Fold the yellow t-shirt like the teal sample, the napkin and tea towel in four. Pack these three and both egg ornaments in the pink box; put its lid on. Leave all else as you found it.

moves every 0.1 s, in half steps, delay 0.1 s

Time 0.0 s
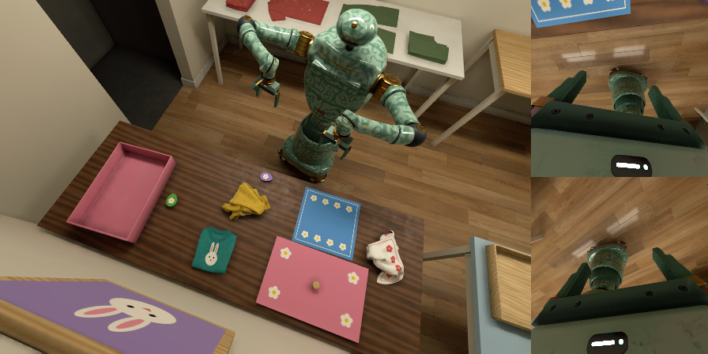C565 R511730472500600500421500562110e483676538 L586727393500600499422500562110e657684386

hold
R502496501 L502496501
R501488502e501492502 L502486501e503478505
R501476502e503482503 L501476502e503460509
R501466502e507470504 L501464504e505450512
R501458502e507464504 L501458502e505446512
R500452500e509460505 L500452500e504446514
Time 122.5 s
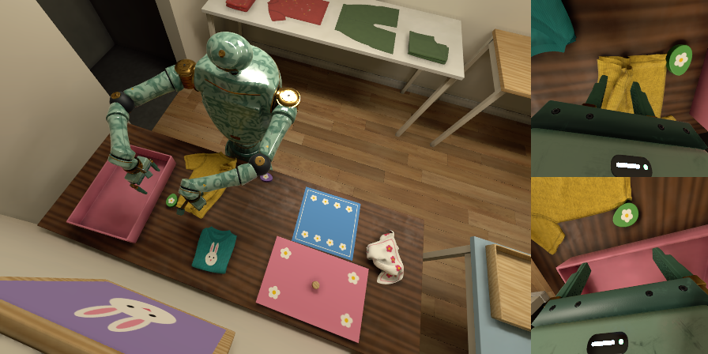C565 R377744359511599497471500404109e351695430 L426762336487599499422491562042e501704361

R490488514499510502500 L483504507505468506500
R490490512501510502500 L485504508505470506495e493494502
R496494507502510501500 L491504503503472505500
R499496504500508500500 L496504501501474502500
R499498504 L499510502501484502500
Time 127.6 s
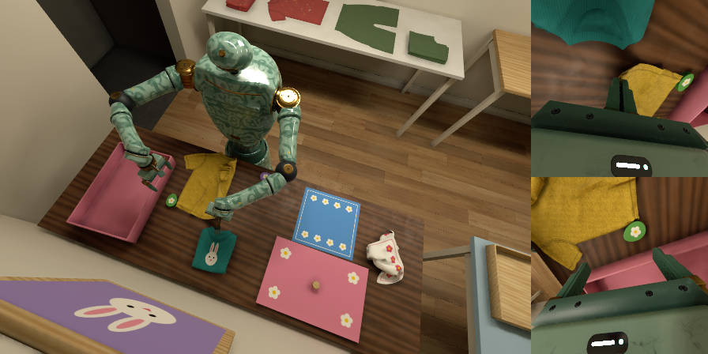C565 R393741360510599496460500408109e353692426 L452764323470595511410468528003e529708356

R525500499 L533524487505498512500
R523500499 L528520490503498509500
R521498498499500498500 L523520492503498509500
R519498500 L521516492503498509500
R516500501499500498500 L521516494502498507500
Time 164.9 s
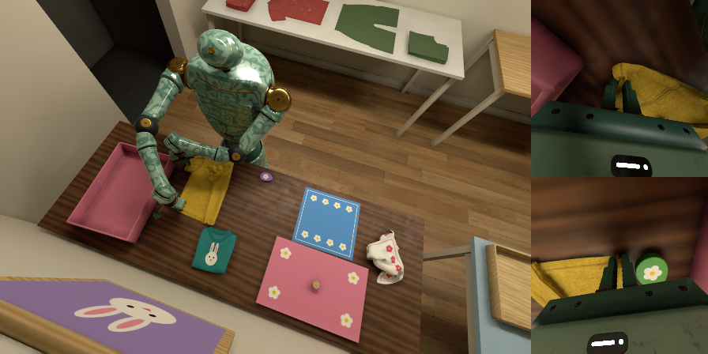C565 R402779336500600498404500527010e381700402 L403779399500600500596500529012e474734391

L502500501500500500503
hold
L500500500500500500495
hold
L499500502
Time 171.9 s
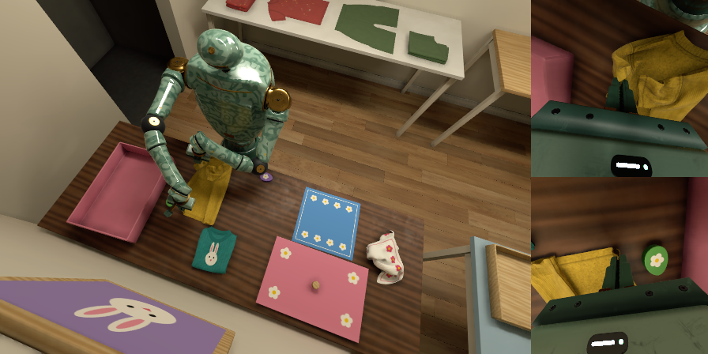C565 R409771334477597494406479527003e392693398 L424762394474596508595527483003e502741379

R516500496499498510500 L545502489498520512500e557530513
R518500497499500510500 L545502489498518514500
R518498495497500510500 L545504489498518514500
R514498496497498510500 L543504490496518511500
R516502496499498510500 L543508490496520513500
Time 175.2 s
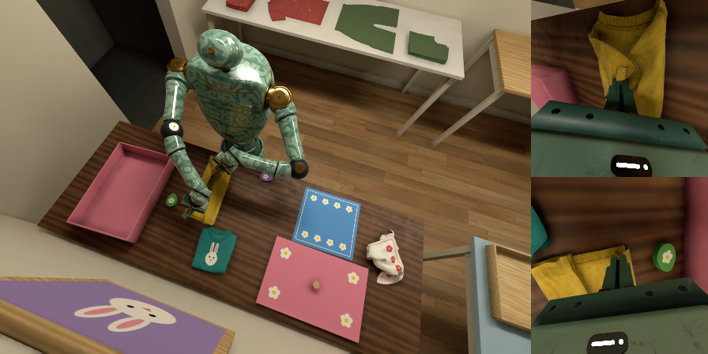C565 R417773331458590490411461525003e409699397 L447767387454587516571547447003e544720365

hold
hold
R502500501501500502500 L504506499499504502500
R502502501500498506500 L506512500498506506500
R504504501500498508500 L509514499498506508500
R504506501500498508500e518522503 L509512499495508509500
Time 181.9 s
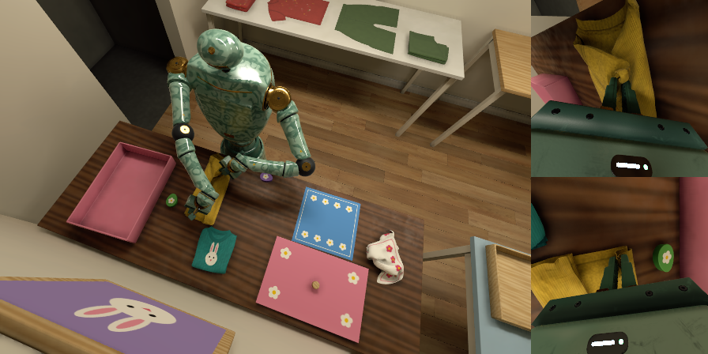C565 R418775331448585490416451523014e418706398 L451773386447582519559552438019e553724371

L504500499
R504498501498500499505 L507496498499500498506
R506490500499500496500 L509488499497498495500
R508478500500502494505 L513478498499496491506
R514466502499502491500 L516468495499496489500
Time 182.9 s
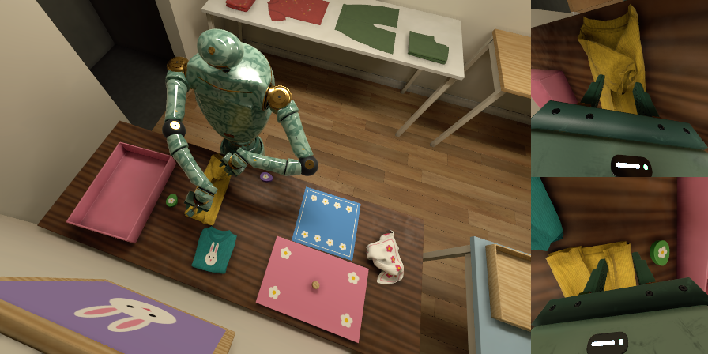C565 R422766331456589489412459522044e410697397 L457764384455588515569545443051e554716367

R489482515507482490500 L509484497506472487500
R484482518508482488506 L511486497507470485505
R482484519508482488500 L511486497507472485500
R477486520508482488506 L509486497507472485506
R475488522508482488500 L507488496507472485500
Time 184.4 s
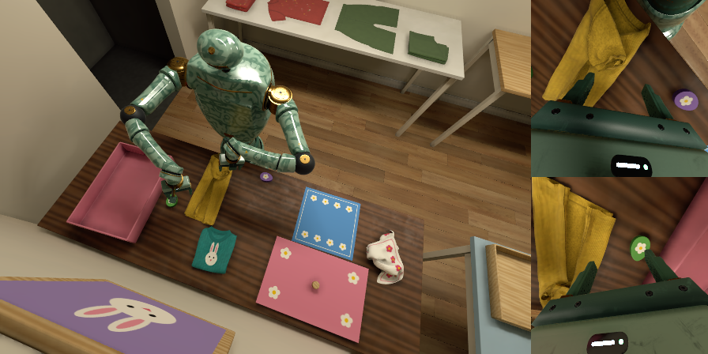C565 R409754346488599493407487467084e371688406 L465754380482598505596517520084e545697360

R493484517503474497503 L507486496500468494503
R493484517502472499500 L507486496500468494500
R492486519502472499504 L508486494502468494503
R493486517505472497500 L508484494502468494500
R493486517505472497503 L508486494502468494503
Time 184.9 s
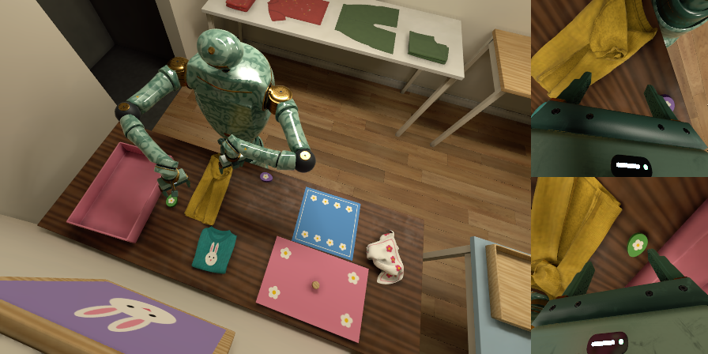C565 R407750350492599494418490444094e365688409 L467750379486599502587511548094e544691359

R495486517503474497500 L506486494500470494500
R495486517503474497503 L506486494502470494503
R497486518504474499500 L506486495502468494500
R497486516504474499503 L508486494502468492504
R500486515503472497500 L508486494500468492500
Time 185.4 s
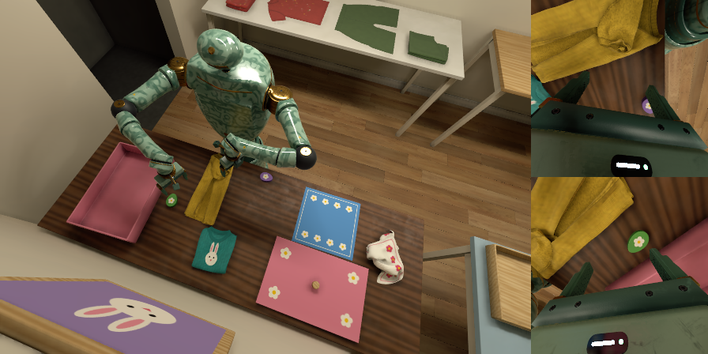C565 R405747355496600496434494425100e361688412 L469747377491600500569506572100e543685359

R497486516503472497503 L508486494500468494503
R497486516503474497500 L507486496502468494500
R502486515505474497503 L506484494502468494503
R502488515504472499500 L506486494502470494500
R502486515502474499500 L506486494502472494500
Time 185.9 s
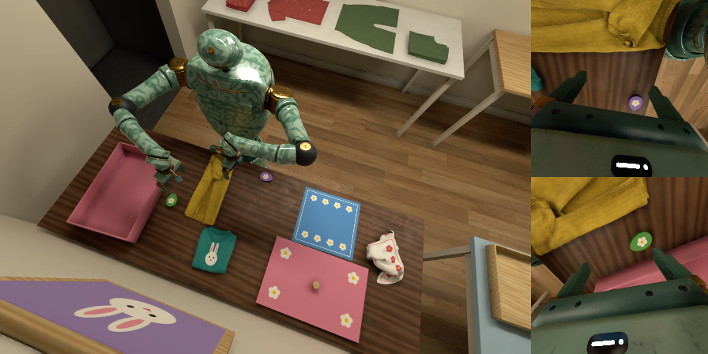C565 R405743358499600499456498410109e359688415 L471743375497600500545502589110e542678360

R501490511502484499500 L505490497501482496500
R501496504 L502496501
R502500501500500500500
hold
L499498502
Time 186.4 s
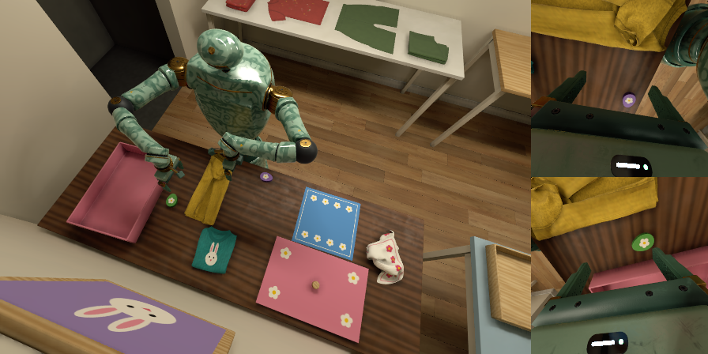C565 R405741360500600500467500406109e358687415 L471741374500600500532500595110e542675360

R501486502e501486502 L499488502498500499500e499486504
R501468502e506464506 L501470502e501464511
R501452502e510446509 L501454502e504446516
R501450502e510446509 L501450502e504444516
R500456500e508454509 L500456500e502452513
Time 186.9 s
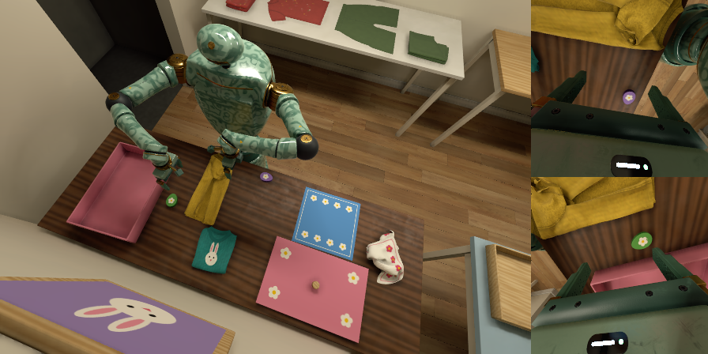C565 R405737360500600500467500406109e359681416 L471737374500600499532500595110e542668362

R498470499e508466507 L500468500e501462511
R498486499e507480504 L500484500e500476506
L500496500e499492502
R502502501 L500502500
hold
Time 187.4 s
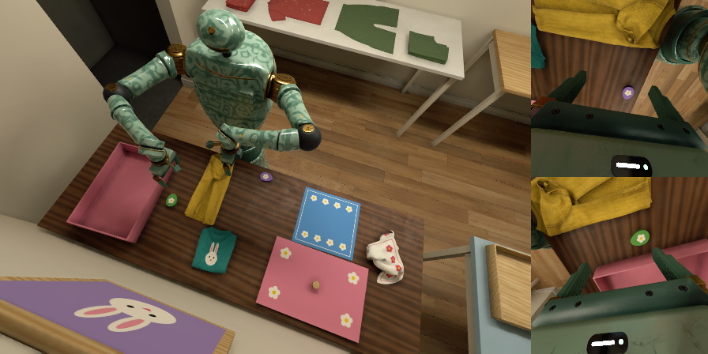C565 R405729361500600500467500406109e361673418 L472729375500600500532500595110e542660364

hold
R514520538499500496489 L503526524503500505488
R528546571499500489477 L506554544507500511477
R536556582498500487500 L506564548507500511500
R536554580498500487489 L504562547507500511488
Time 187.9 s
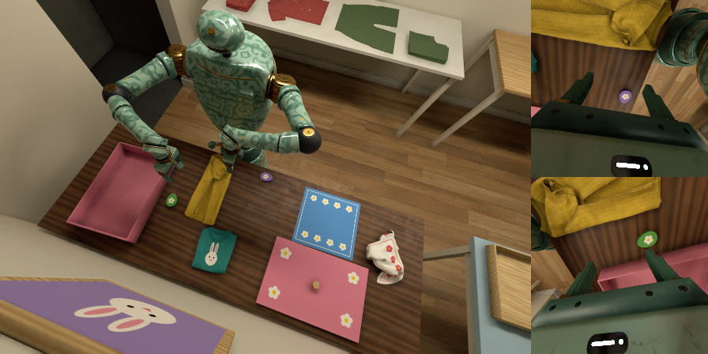C565 R408734367503600500467501406086e357676421 L472735379497600502532499595087e543665364

R535552576500502485500 L503560545507500512500
R533548571500502485488 L500554542507500512489
R532546566500500487500 L498548539507500511500
R532542560500500487495 L500542535507500511494
R529538555499500489500 L497538530505500510500
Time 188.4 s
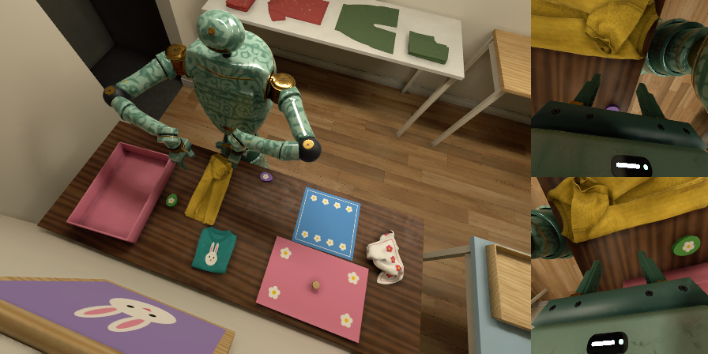C565 R417748387515599498467503406063e350687429 L472750390487599509533496594064e547679363

R528536551498500493497 L496534526502500507497
R528536546497500495500 L494532525500500506500
R526534544 L494532525500500506496
R528530540497500497500 L495530524
R528530538497500497495 L494528521499500504497
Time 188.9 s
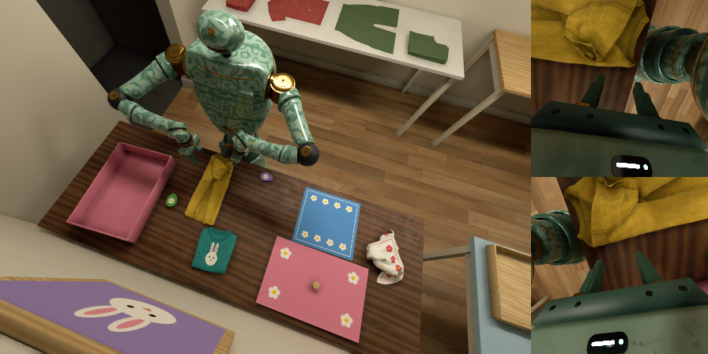C565 R425758400522598496466504406055e349696433 L471760397480597511533496594051e547689364

R529528536497500497500 L492526520498500506500
R529528534497500497500 L490524520498500506497
R529524530497500497500 L490518518499500504500
R528522525497500497495 L489516515499500504497
R527520521497500497500 L486514512499500504500
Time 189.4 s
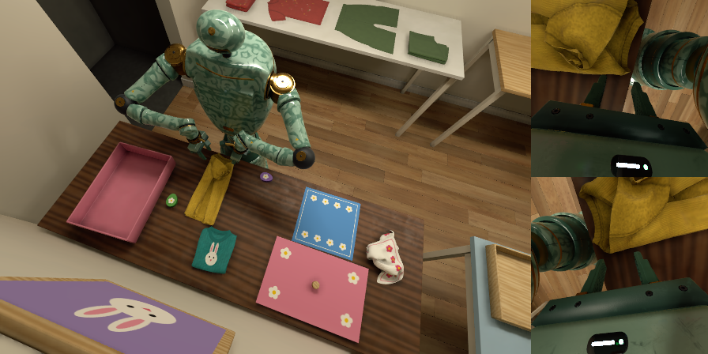C565 R433766409524597493466501406050e351704434 L469767402476597510533498594045e545696365

R526518516497500497500 L486510510499500504500
R516510509 L491504508
hold
L500500500
hold
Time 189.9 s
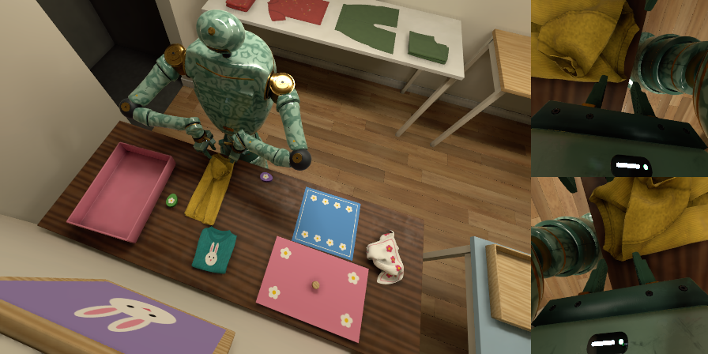C565 R438769412526596491466500406045e354708434 L466769405474596510533500594042e542699365

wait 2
R500508500 L500506500
R500516500 L500516500
R502520501 L500520500
R502520501 L499520502
R502520501 L500520500
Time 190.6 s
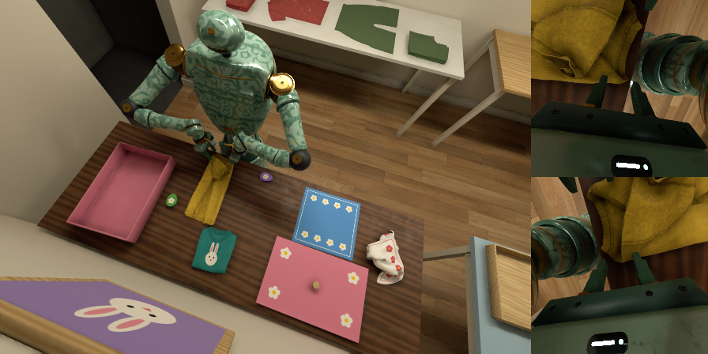C565 R438772412526596491466500406045e354710434 L466772404474596510533500594042e542701366

R502520501 L500520500
R502520501 L500518500
R500518500 L498518499
R500510500
hold
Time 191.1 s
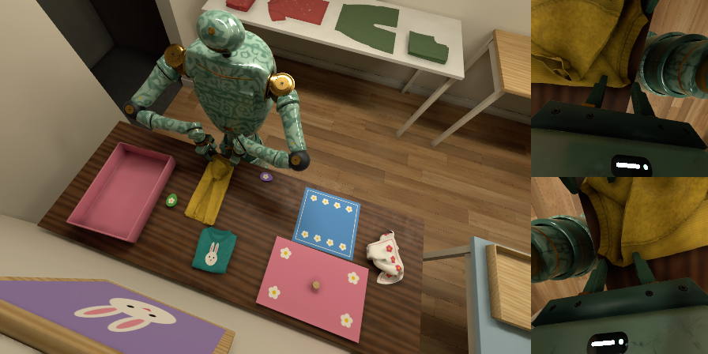C565 R438778412526596491466500406045e355713436 L466778404474596510533500594042e542705367

hold
hold
R500500500500498500493 L499500502500500500493
hold
hold
hold
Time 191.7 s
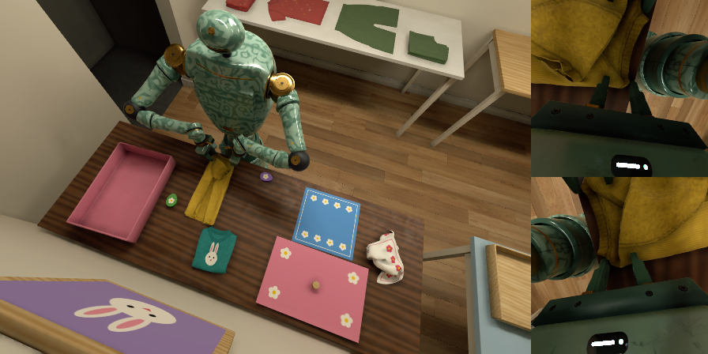C565 R438778411526596491467500406038e355713436 L466778404474596510533500594035e542705367

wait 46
R499500502500500500490 L502500501500500500490
R499500502500500500490 L502500501500500500490
hold
L500498500500500500503
R502500501500500500492 L500498500500500500494
L500500500499500502490
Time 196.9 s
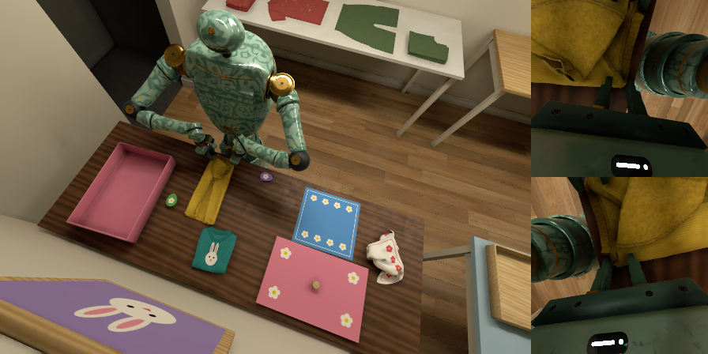C565 R438778412526596491467500406029e355713436 L466778404474596510533500594025e542705367

R500498500
L499500502500500500503
hold
hold
hold
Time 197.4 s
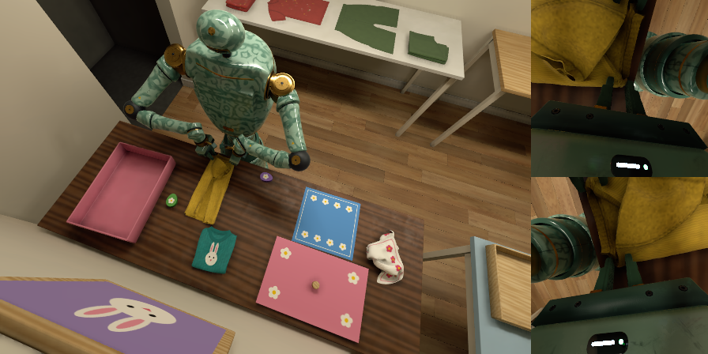C565 R438778412526596491467500406021e355713436 L466778404473596509533500594021e542705367

R502500501500500500493 L500498500500500500490
L500498500500500500490
R499500502
hold
R500500500500500500494 L500500500500500500497
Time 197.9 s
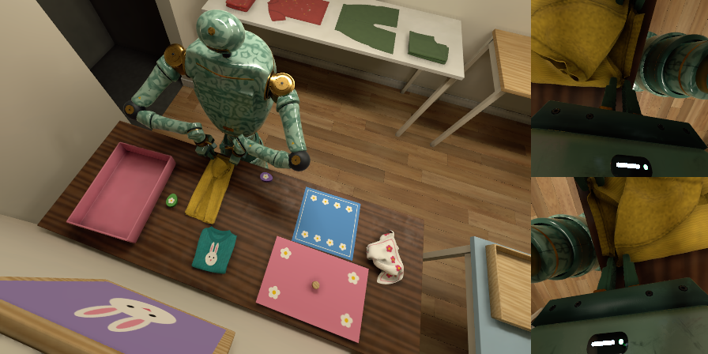C565 R438778412526596491467500406014e355713436 L466778404474596509533500594011e542705367

L500500500500500500497
hold
hold
R499500502500500500495 L502500501500500500495
hold
L499500502
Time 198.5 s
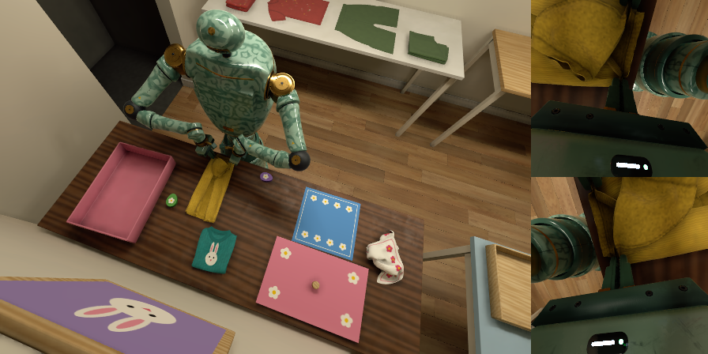C565 R438778412526596491467500406004e355713436 L466778404473596510533500594003e543705367

hold
hold
hold
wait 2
R500486500 L500486500502500499500
R500472500502500499500 L500474500
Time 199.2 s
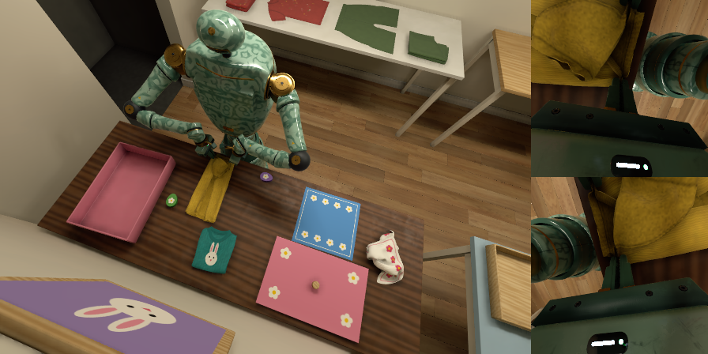C565 R438778412526596491467500406004e355713436 L466778404473596509533500594003e543705367

R501466498504500499500 L500466500504500499500
R501466498504500499500 L500466500504500499500
R500466500504500499500 L501468498505500497500
R500468500505500497500 L500470500
R500480500 L500480500502500499500
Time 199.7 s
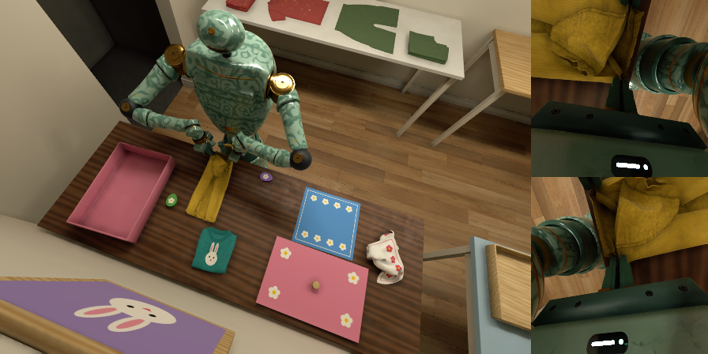C565 R438769411527596494467504406004e354708433 L466769404475596513533496594003e543699365

hold
L500498500
hold
hold
R500478500504500499500 L501478498504500499500
R501456498509500499500 L501458496507500498500
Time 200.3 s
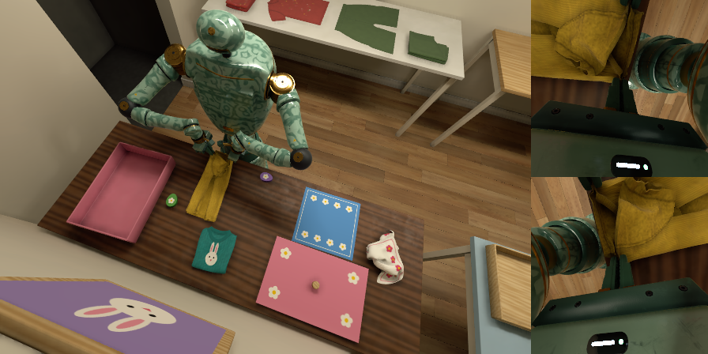C565 R438767412528596496467505406004e353707433 L466767404475596514533494594003e542697365

R501448496509500497500 L501450496509500497500
R501450496509500497500 L499450496510500495500
R499452496511500497500 L499450496512500495500
R499454496511500497500 L499454496511502497500
R500452494509500497500 L500454494509500497500
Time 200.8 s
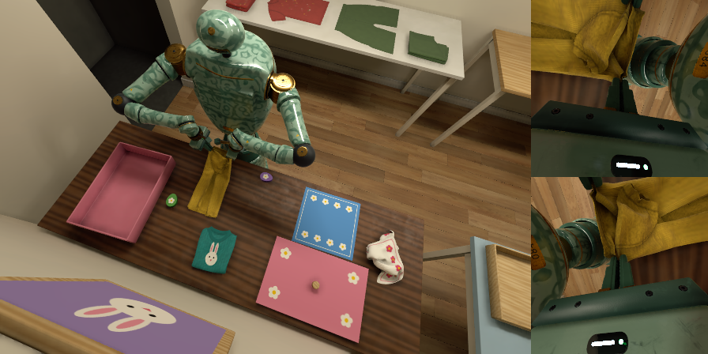C565 R438755410530595503467513407004e352697429 L466755403478595522532486594003e543687363

R499454491509500497500 L499454491509500497500
R497456491509500497500 L497454489509500497500
R497456489509500497500 L497456489509500499500
R497458489509500497500 L499458489509500499500
R498458487509500497500 L500460487509500497500
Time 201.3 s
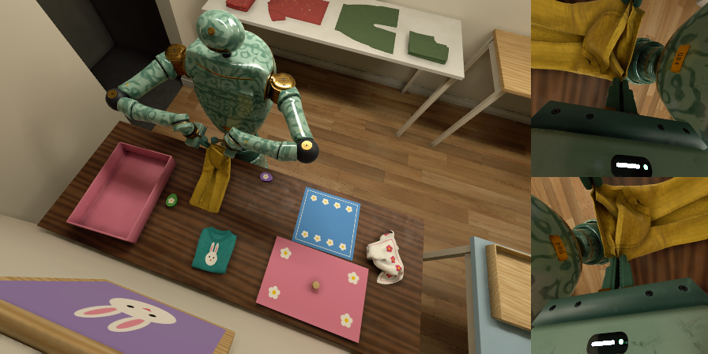C565 R437743408533594511468522408004e351689428 L465743400480593530532478592003e545679363

R496458484509500497500 L496458486509500497500
R496462484507500498500 L496462486507500496500
R499476491504500499500 L498476493
hold
hold
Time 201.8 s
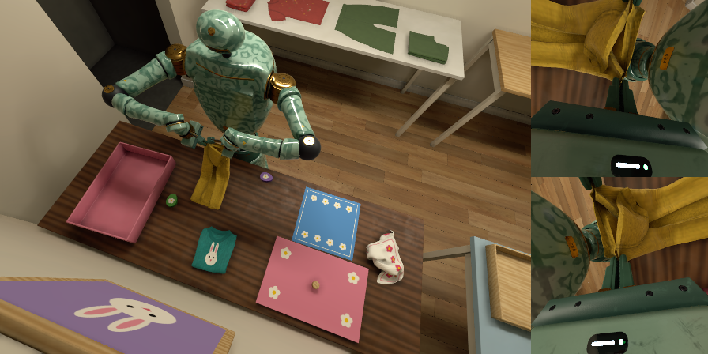C565 R436734404535592517468529410004e352683426 L465733397483592536531470590003e545674363

L500500500
hold
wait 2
R495506484502500499500 L495506482502500501500
R488514465 L488512463
R486516456502500499500 L487516454502500499500
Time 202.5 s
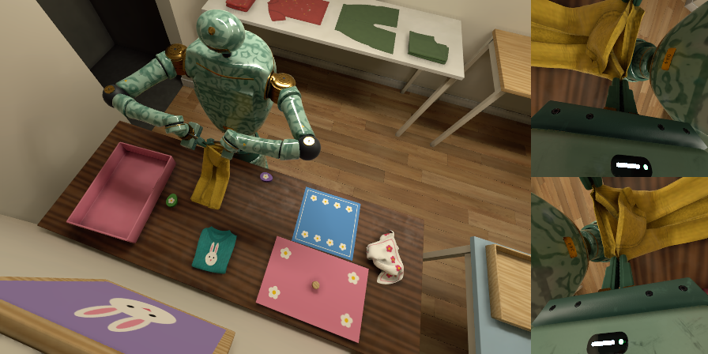C565 R436734402536592518468530410004e352683426 L464734394483591537532470590003e545674363

R485516454502500499500 L486518456502500499500
R486516458502500499500 L488518459502500499500
R488518459502500499500 L488518459502500499500
R488518457502500499500 L488518457502500499500
R486518456504502499500 L488518457504500499500
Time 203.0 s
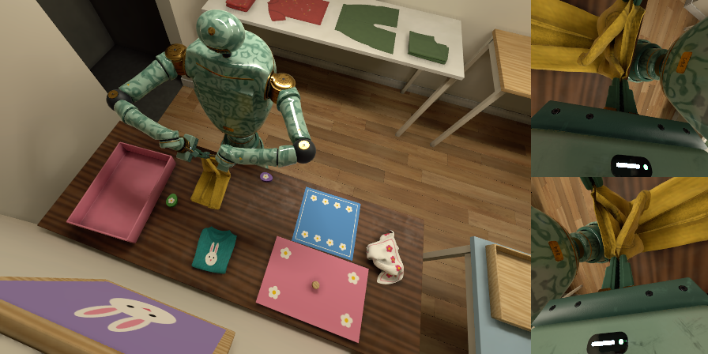C565 R432739391537591521469533411004e355686424 L461739384484591539531467589003e541678362

R488520459504500499500 L488520459504500499500
R488522459504500499500 L488520459502500499500
R487522460 L488522459502498499500
R487522460502500499500 L488522459505500497500
R489522461504500499500 L489524461505500497500
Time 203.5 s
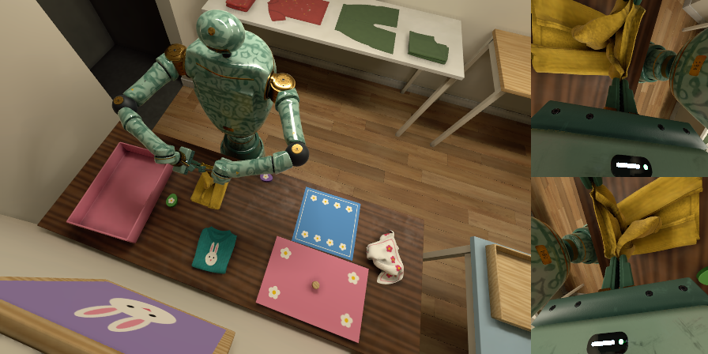C565 R428745379538589525469537412004e359690420 L457745371485589543531463588003e536682361

R488524463504500499500 L490526464504500499500
R490528465504500499500 L490528464502500499500
R492530466504502499500 L490530465502500499500
R490532465504502499500 L489532467504500499500
R489534467504500499500 L491532468505498497500
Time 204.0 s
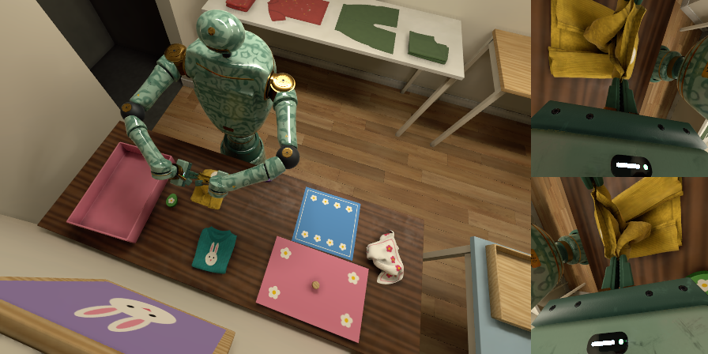C565 R426752369539587529470542414004e367694415 L454752361487587547531458586003e528688361

R491534468504500499500 L491534468505498497500e461516503
R493534469504500499500 L493536469502500499500
R490536470502500499500 L491534468502500499500
R490536470502500499500 L490534470502500499500
R492538472504500499500 L490536472502500499500e452540514
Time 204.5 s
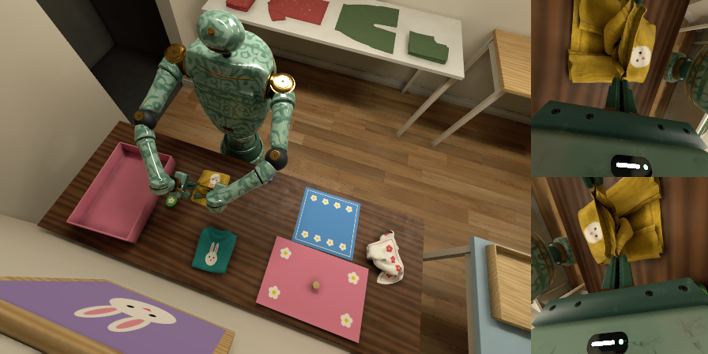C565 R423762360541585533471546416004e378699410 L451762352488585552529453583003e517693362

R493534475 L491536474502500499500e452542519
R496522484 L496524484
hold
hold
hold
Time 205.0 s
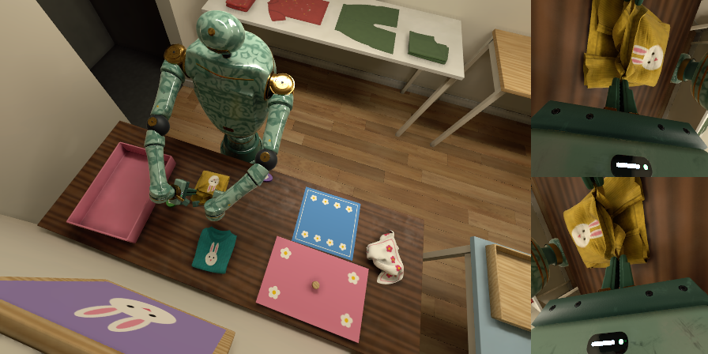C565 R422768355541585534471548417004e391702406 L450768348489584553529452583003e508701365

hold
hold
R498506501 L502506499
R496512501 L505514497498500501500
R496516499498500501500 L506518495
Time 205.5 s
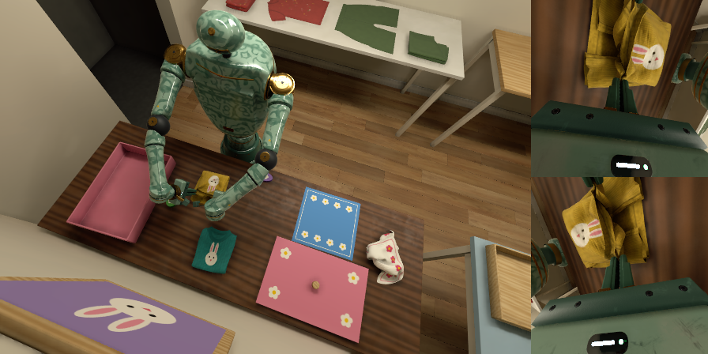C565 R421768355541585534471547417004e392702406 L450768347489584553529452583003e508701365

R496516499 L504514493498500501500
L501508496498500499500
hold
R500500500 L501500502
hold
